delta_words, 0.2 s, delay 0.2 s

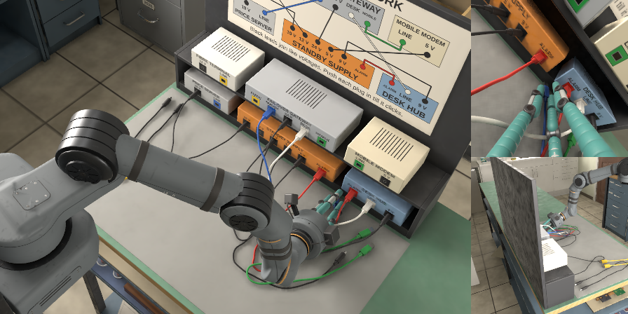R 292 1236 809, 53 33 78, 19 -94 27, 22. Base. Camera 1257, 3 80 60, 100 -4 0

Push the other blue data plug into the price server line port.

R right 1 down 5 away 4 tipleft 1 close 22 B500500500
